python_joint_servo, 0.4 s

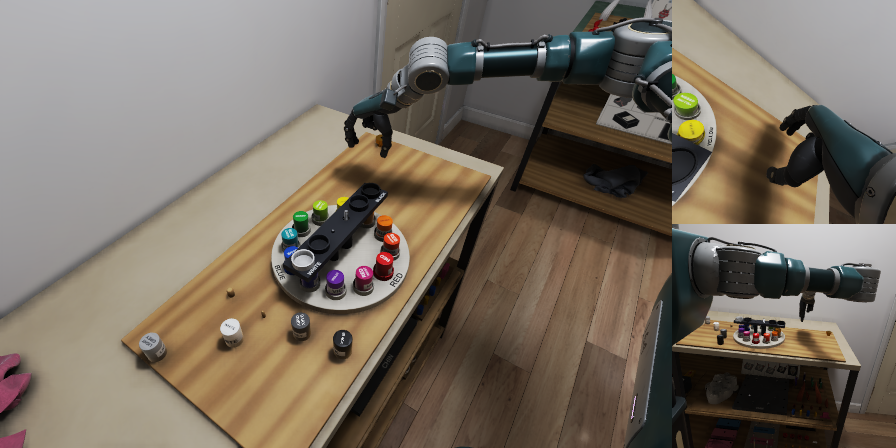R joints 84 69 -91 95 67 -51 35, 602 -344 122, 0 0 -100, 100 -1 0, 62, tips 15 8 124, 24 85 125, 6 85 125, -10 40 66, -22 40 59. Torso joints 692. Base. Camera 233 289 609, 42 -57 -71, -82 -58 -1
arm.servo_j([1.468, 1.202, -1.593, 1.650, 1.173, -0.894, 0.604])
arm.gripper.move(0.062)
arm.move_thumb(0.015, 0.008, 0.124)
arm.move_index(0.024, 0.085, 0.125)
arm.move_middle(0.006, 0.085, 0.125)
arm.move_ring(-0.010, 0.040, 0.066)
arm.move_little(-0.022, 0.040, 0.059)
torso.move(0.692)
base.move(0.000, 0.000, 0.000)

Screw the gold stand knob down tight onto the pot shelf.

arm.servo_j([1.426, 1.163, -1.589, 1.287, 1.427, -0.769, 0.213])
arm.move_index(0.024, 0.086, 0.125)
arm.move_middle(0.006, 0.086, 0.125)
arm.move_little(-0.021, 0.040, 0.059)
torso.move(0.694)
